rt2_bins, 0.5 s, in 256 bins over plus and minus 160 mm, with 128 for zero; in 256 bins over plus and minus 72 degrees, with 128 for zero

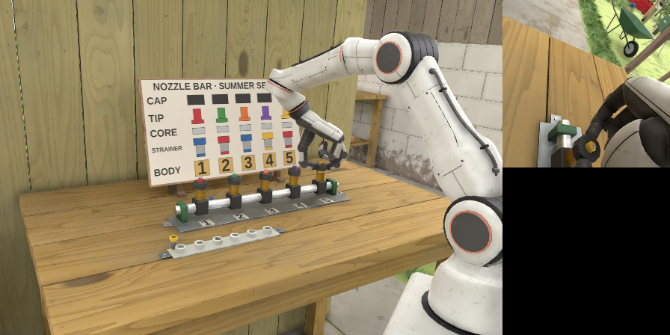R 521 -379 90, -2 -1 -100, -83 -55 2, 15, tips 23 41 154, 24 92 157, 9 64 89, -14 61 79, -31 59 72. Base. Camera 77 825 467, 48 -83 -29, -86 -51 5

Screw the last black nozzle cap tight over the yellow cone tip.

0 128 128 129 128 128 126 214 127 122 129 127 134 128 128 128 128 128 128 128 128 128 128 128 128 128
